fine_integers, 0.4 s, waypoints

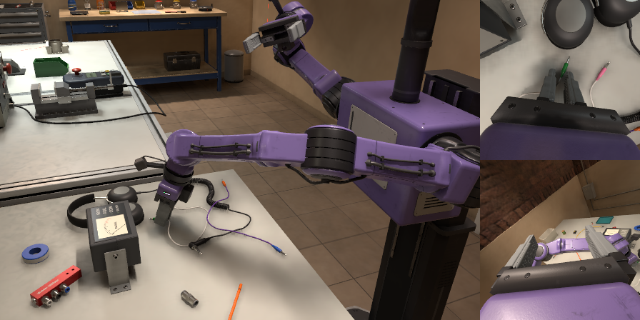R 378 -62 446, 61 79 -7, 73 -60 -33, 94. L 633 -72 23, 29 -16 -94, -47 -88 0, 20. Base. Camera 692 800 610, -25 -86 -45, -96 27 2
37843,-6204,44645,-17773,-5335,-13989,9400,63267,-7201,2321,29269,-7370,4944,2036,0,0,0

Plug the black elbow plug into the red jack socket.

37795,-6188,44663,-17772,-5341,-13995,9400,61197,-5508,8722,30262,-4050,5452,2436,0,-1,0
